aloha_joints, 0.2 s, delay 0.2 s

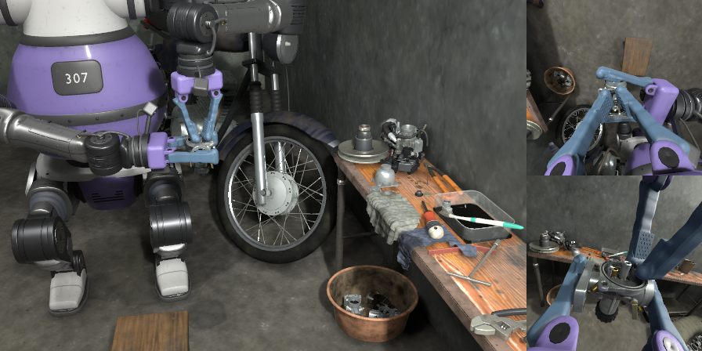R joints 49 -11 -67 51 -40 29 -102, 506 283 207, 10 100 0, 100 -10 0, 84. L joints 82 46 -79 93 84 -94 -118, 528 263 245, 0 -1 -100, 27 -96 1, 6. Torso joints 4. Camera 1535 204 615, -89 16 -42, 19 98 -3
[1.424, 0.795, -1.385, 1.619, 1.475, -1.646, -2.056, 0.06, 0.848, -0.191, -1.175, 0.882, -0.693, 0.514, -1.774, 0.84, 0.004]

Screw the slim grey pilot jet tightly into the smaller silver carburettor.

[1.409, 0.794, -1.390, 1.620, 1.466, -1.629, -2.227, 0.03, 0.854, -0.188, -1.183, 0.892, -0.696, 0.503, -1.764, 0.74, 0.005]
